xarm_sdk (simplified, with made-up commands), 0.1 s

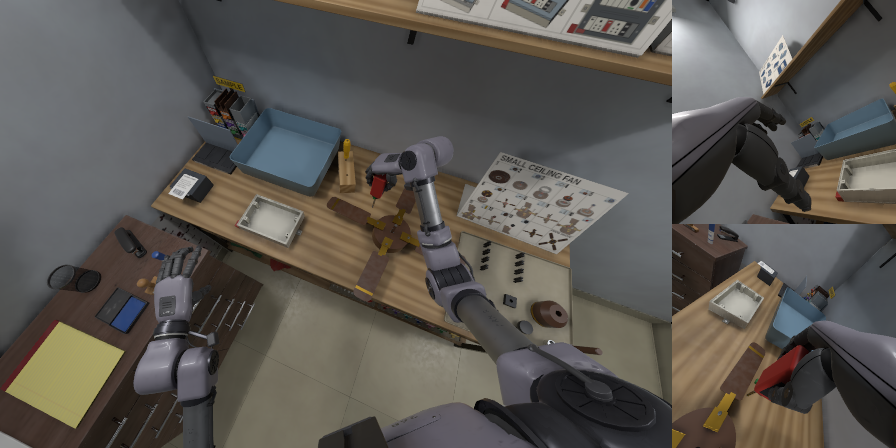R 573 -285 285, -1 -1 -100, 75 66 -1, 36, tips 15 22 124, 23 72 125, 5 72 126, -13 70 122, -32 66 110. L 448 280 328, 70 -12 -71, -70 12 -71, 96, tips 15 12 123, 26 -105 124, 5 -106 125, -16 -106 122, -40 -102 103. Base. Head -18 66. Camera 216 -18 915, 39 -13 -91, -31 -95 0
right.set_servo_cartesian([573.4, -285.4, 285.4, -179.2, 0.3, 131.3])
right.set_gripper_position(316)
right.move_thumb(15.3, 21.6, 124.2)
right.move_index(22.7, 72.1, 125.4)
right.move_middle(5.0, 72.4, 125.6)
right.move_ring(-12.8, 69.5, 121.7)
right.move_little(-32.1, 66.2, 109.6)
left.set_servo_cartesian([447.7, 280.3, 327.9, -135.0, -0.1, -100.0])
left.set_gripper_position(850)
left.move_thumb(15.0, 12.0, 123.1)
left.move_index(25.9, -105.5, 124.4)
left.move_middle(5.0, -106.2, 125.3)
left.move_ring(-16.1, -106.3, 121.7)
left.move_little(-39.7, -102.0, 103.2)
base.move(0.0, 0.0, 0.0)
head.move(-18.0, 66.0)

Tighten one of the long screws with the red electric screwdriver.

right.set_servo_cartesian([554.1, -289.7, 286.4, -179.2, 0.3, 139.8])
right.set_gripper_position(187)
right.move_thumb(19.3, 60.7, 108.6)
right.move_index(20.7, 49.2, 118.4)
right.move_middle(5.0, 58.6, 121.3)
right.move_ring(-12.8, 63.6, 120.1)
right.move_little(-32.4, 65.9, 109.6)
left.set_servo_cartesian([448.1, 280.1, 328.0, -135.0, -0.1, -100.0])
left.move_thumb(15.0, 11.9, 123.1)
left.move_index(25.9, -105.4, 124.4)
head.move(-17.9, 66.0)
